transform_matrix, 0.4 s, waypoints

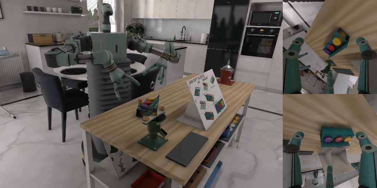R 504 -19 177, 14 53 -84, -44 79 42, 142, tips 0 -82 147, 71 41 147, -71 41 147. L 417 226 200, 16 -52 -84, -24 80 -55, 142, tips 0 83 146, 71 -41 147, -71 -40 147. Base. Camera 1528 -417 566, -84 41 -36, 43 90 3
right matrix: -0.886 -0.443 0.136 0.504 -0.315 0.790 0.526 -0.019 -0.341 0.423 -0.839 0.177; gripper: 0.142; thumb: 0.000 -0.082 0.147; index: 0.071 0.041 0.147; middle: -0.071 0.041 0.147
left matrix: -0.957 -0.239 0.164 0.417 -0.290 0.802 -0.522 0.226 -0.006 -0.547 -0.837 0.200; gripper: 0.142; thumb: 0.000 0.083 0.146; index: 0.071 -0.041 0.147; middle: -0.071 -0.040 0.147
base: 0.000 0.000 0.000

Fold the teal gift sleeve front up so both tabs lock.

done
